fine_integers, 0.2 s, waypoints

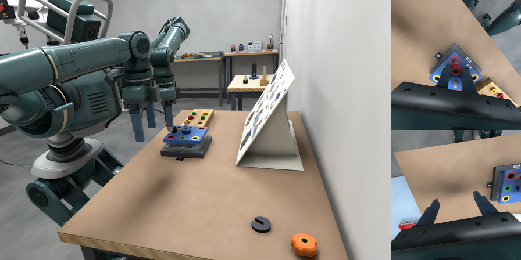R 359 -194 164, -1 0 -100, -10 99 0, 81. L 344 -1 116, 0 0 -100, -50 87 0, 25. Base. Camera 658 -741 395, -27 89 -37, 96 26 -7
35888,-19357,16408,1621,-31295,3,8102,34450,-143,11621,-8118,30323,48,2491,0,0,0

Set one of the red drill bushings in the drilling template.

35947,-19295,16434,1607,-31422,60,8102,34385,-446,10321,-8120,30324,-56,0,14,28,-2
